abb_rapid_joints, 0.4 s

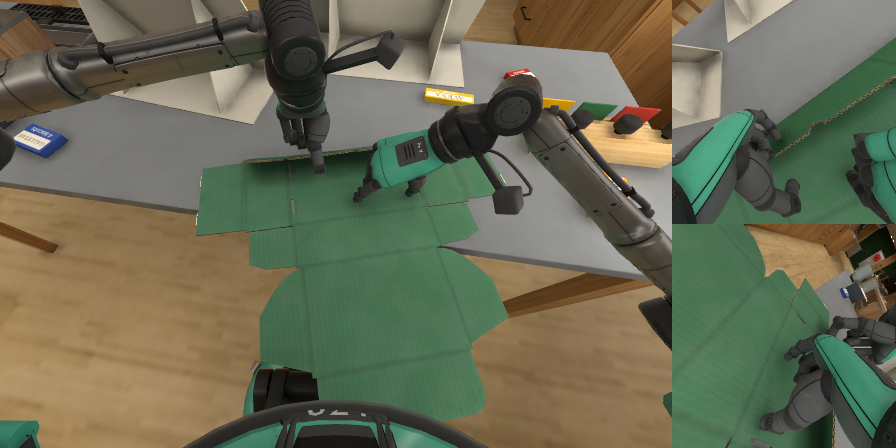R joints 44 44 -34 121 77 -78 -51, 446 -86 17, 22 3 -98, -13 99 0, 56, tips 15 -1 124, 16 96 126, 6 44 74, -10 41 66, -21 39 60. L joints 98 32 -84 108 67 -91 84, 490 29 51, -33 -6 -94, -93 -14 34, 37, tips 15 -11 112, 16 -83 113, 6 -44 75, -10 -40 66, -21 -39 60. Torso joints 139. Base. Head 0 47. Camera 187 0 395, 47 0 -89, 0 -100 0
T_ROB_R: MoveAbsJ [44.0,44.4,-34.0,121.4,76.7,-78.2,-50.5], vmax, fine, tool0;
T_ROB_R: g_MoveTo 56.2;
T_ROB_R: Set_thumb [15.2,-1.3,124.5];
T_ROB_R: Set_index [16.0,96.0,125.8];
T_ROB_R: Set_middle [6.4,43.7,74.2];
T_ROB_R: Set_ring [-9.8,40.6,66.1];
T_ROB_R: Set_little [-21.1,38.7,59.8];
T_ROB_L: MoveAbsJ [97.7,32.0,-84.3,108.0,67.3,-91.3,83.9], vmax, fine, tool0;
T_ROB_L: g_MoveTo 37.2;
T_ROB_L: Set_thumb [15.2,-11.2,112.2];
T_ROB_L: Set_index [15.7,-83.0,112.8];
T_ROB_L: Set_middle [5.7,-43.9,74.8];
T_ROB_L: Set_ring [-10.1,-40.0,66.3];
T_ROB_L: Set_little [-21.1,-39.0,59.7];
Set_torso [139.4];
Set_base [0.0,0.0,0.0];
Set_head [0.1,46.9];

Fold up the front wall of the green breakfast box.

T_ROB_R: MoveAbsJ [43.6,44.0,-35.5,119.8,75.9,-78.4,-52.2], vmax, fine, tool0;
T_ROB_R: g_MoveTo 41.1;
T_ROB_R: Set_thumb [16.0,3.4,125.2];
T_ROB_R: Set_index [23.1,94.2,126.8];
T_ROB_R: Set_middle [6.4,43.7,74.3];
T_ROB_R: Set_ring [-9.9,40.7,65.4];
T_ROB_R: Set_little [-21.2,39.2,59.4];
T_ROB_L: MoveAbsJ [98.8,32.3,-82.7,102.9,69.5,-91.5,78.7], vmax, fine, tool0;
T_ROB_L: g_MoveTo 34.9;
T_ROB_L: Set_thumb [14.8,-10.9,112.1];
T_ROB_L: Set_index [14.4,-77.8,113.6];
T_ROB_L: Set_middle [5.7,-43.9,74.9];
T_ROB_L: Set_ring [-10.1,-40.0,66.4];
T_ROB_L: Set_little [-20.8,-39.0,59.8];
Set_torso [138.0];
Set_base [-0.1,0.1,0.0];
Set_head [0.2,46.9];
